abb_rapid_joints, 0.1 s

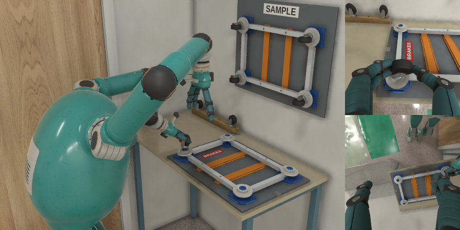R joints -4 140 51 101 139 -95 -46, 366 -243 1191, 0 0 -100, 0 100 0, 126, tips 0 -75 146, 12 74 147, -12 74 147. L joints 102 45 -93 135 -145 103 33, 459 91 918, 76 12 -64, 15 -99 -1, 40, tips 0 28 144, 12 -28 146, -12 -29 146. Torso joints 445. Base. Camera -220 -1369 1691, 36 85 -38, 92 -40 -3
T_ROB_R: MoveAbsJ [-4.2,139.9,50.6,101.3,138.7,-94.8,-46.0], vmax, fine, tool0;
T_ROB_R: g_MoveTo 126.1;
T_ROB_R: Set_thumb [0.0,-74.9,145.6];
T_ROB_R: Set_index [11.5,73.6,146.7];
T_ROB_R: Set_middle [-11.5,73.6,146.7];
T_ROB_L: MoveAbsJ [101.7,44.6,-93.3,134.7,-144.9,102.5,33.1], vmax, fine, tool0;
T_ROB_L: g_MoveTo 39.5;
T_ROB_L: Set_thumb [0.0,27.8,144.2];
T_ROB_L: Set_index [11.5,-28.5,145.9];
T_ROB_L: Set_middle [-11.5,-29.2,146.2];
Set_torso [445.4];
Set_base [0.0,0.0,0.0];

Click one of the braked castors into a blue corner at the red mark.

T_ROB_L: MoveAbsJ [102.5,43.9,-96.1,134.1,-145.6,101.3,35.0], vmax, fine, tool0;
T_ROB_L: g_MoveTo 24.6;
T_ROB_L: Set_thumb [0.0,-11.3,124.2];
T_ROB_L: Set_index [11.5,5.5,132.9];
T_ROB_L: Set_middle [-11.5,6.1,131.3];
Set_base [0.2,-0.1,0.0];
